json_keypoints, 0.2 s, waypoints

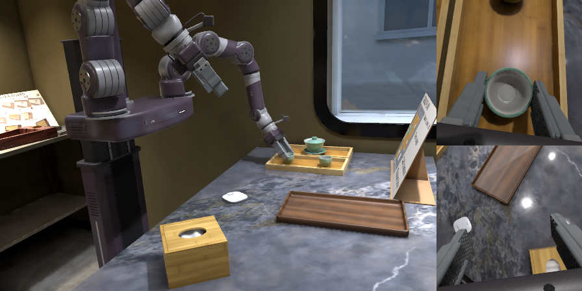R 418 -178 417, 43 39 -81, 67 -74 0, 94. L 409 472 47, 60 -6 -80, -11 -99 0, 52. Base. Camera 823 -949 503, -45 85 -26, 89 45 -8
{"right": {"points": [366.9, -225.0, 514.3, 379.8, -135.6, 416.9, 456.5, -220.0, 416.3]}, "left": {"points": [337.0, 480.0, 143.3, 404.9, 436.3, 47.4, 412.6, 508.2, 47.4]}, "base": [0.0, 0.0, 0.000]}

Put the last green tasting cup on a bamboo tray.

{"right": {"points": [366.8, -225.4, 514.3, 379.7, -136.0, 416.9, 456.4, -220.3, 416.3]}, "left": {"points": [337.1, 479.5, 139.2, 405.6, 440.9, 43.3, 412.3, 503.0, 43.4]}, "base": [-0.1, 0.1, 0.000]}
